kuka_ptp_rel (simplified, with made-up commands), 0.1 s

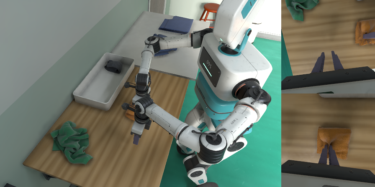R joints 75 22 -88 93 -104 88 109, 448 -60 811, 0 0 -100, -61 -79 0, 8. L joints 91 37 -97 95 -92 79 -150, 508 156 880, 9 -5 -99, -48 -88 0, 30. Torso joints 339. Base. Camera 623 746 1788, -15 -70 -70, -98 18 3

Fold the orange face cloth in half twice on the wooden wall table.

R: PTP_REL {A1 -0.02, A2 1.21, A3 0.43, A4 1.62, A5 -0.20, A6 -0.58, A7 0.21}
R: GRIP(4.5)
L: PTP_REL {A1 -0.17, A2 -0.63, A3 0.17, A4 -0.17, A5 0.25, A6 0.17, A7 3.45}
